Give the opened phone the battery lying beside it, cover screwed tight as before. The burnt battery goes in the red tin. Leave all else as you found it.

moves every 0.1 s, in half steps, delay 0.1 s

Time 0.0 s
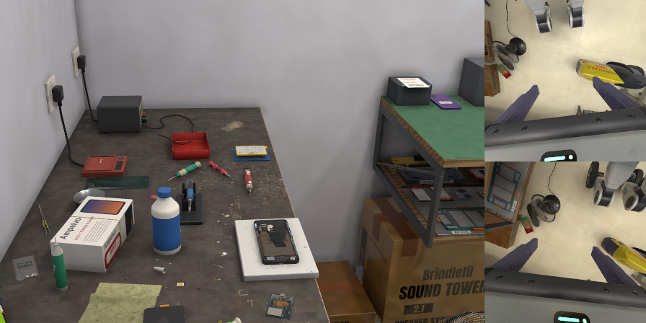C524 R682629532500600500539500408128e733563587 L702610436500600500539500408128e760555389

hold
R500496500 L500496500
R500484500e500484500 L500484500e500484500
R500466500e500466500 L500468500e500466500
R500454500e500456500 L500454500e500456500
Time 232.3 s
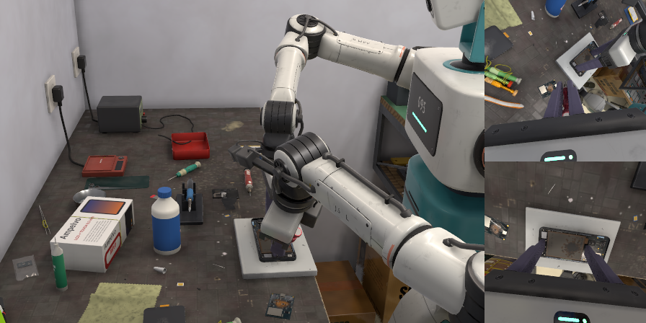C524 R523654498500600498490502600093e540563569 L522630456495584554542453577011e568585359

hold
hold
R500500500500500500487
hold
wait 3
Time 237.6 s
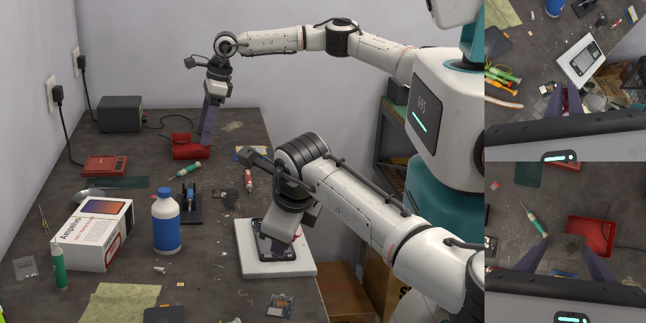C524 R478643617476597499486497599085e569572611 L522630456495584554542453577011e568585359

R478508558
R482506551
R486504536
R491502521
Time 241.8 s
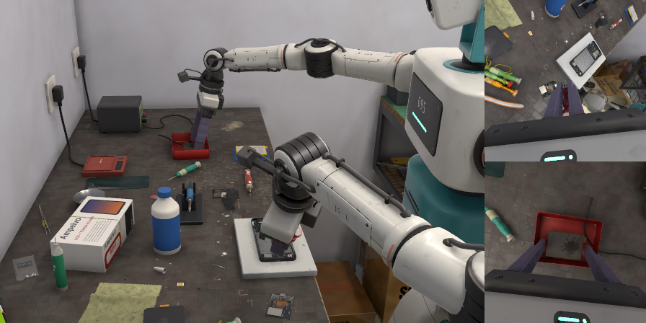C524 R472656631476597499486498599093e556583600 L522630456495584554542453577011e568585359

R504458499500506500507
R517458495496520500500
R534464493489538500500e546464544
R550476491485560495500
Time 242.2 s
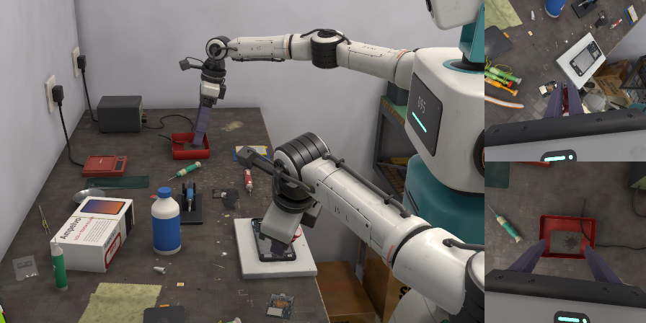C524 R474648630476597500498500600093e560578604 L522630456495584554542453577011e568585359

R561488486482578492500
R565496485482586488500
R567500484483588485500
R565502485485590484500
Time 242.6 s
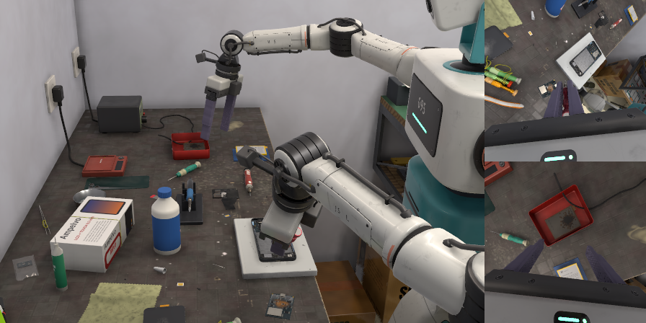C524 R488645627482598500555509583100e572572613 L522630456495584554542453577011e568585359

R566502486487590484500
R564502487490586485500
R561504486494578485500e529492512
R559512485496560489500
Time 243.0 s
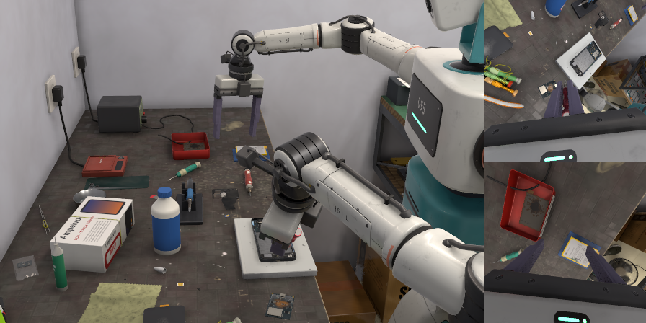C524 R502646625493600500595506530100e580571617 L522630456495584554542453577011e568585359

R551518488497538493500
R538520493499518496500
R521514494
R509508496
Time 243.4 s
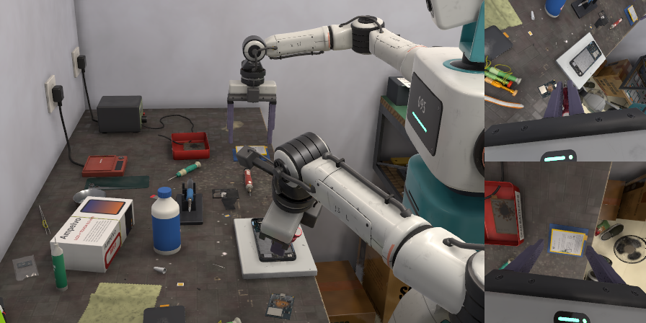C524 R512650622498600500600502506100e588572620 L522630456495584554542453577011e568585359

hold
hold
hold
R497514503
R496528506501500497500
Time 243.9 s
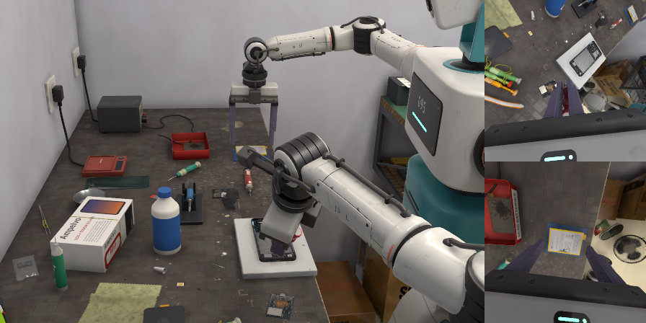C524 R513650622498600500600502506100e589572621 L522630456495584554542453577011e568585359

R497524503
R500512500
R502508499
R501508502
